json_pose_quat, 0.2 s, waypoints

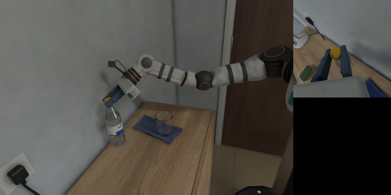R 699 -347 238, 86 5 -50, 6 -100 0, 31. Camera 720 280 556, -24 -84 -48, -93 34 -12
{"arm": {"position": [0.699, -0.347, 0.238], "rotation": [0.016, -0.866, -0.026, -0.499], "gripper": 0.031}}

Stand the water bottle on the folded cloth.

{"arm": {"position": [0.657, -0.371, 0.239], "rotation": [0.041, -0.863, -0.063, -0.500], "gripper": 0.026}}
